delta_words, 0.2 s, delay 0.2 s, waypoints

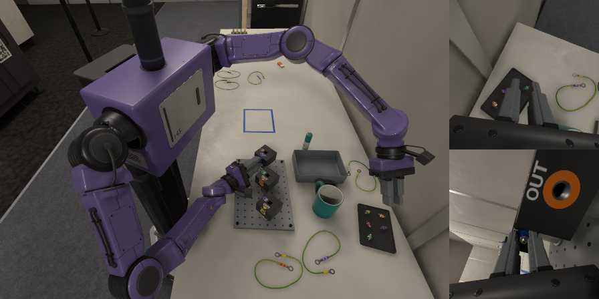R 99 674 558, 75 0 66, 30 89 -34, 17. L 449 588 340, 10 76 -64, -99 1 -16, 17. Base. Camera 756, -2 73 68, 100 3 0

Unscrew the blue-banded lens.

R right 0 tipaway 26 tipleft 23 L right 0 tipaway 0
